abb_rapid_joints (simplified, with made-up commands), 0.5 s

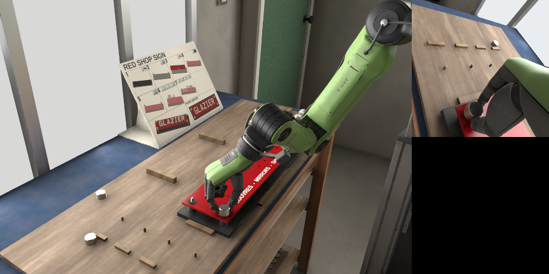R joints 8 22 117 -95 38, 487 -307 68, 0 0 -100, 82 -57 0, 6, tips 12 31 124, 16 60 125, 7 44 72, -10 42 64. Torso joints 739. Base. Camera 982 127 579, -63 -63 -45, -71 71 1
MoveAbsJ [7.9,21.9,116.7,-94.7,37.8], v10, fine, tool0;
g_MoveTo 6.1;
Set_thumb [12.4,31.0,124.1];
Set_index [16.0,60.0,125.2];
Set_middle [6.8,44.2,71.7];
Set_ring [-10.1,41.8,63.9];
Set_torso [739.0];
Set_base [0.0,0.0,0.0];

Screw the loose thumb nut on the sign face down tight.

MoveAbsJ [8.1,21.9,116.7,-94.7,37.8], v10, fine, tool0;
g_MoveTo 13.0;
Set_thumb [3.5,28.0,124.1];
Set_index [25.4,64.7,125.1];
Set_middle [6.8,44.2,70.9];
Set_ring [-10.1,41.7,63.1];
Set_base [0.1,0.0,0.0];
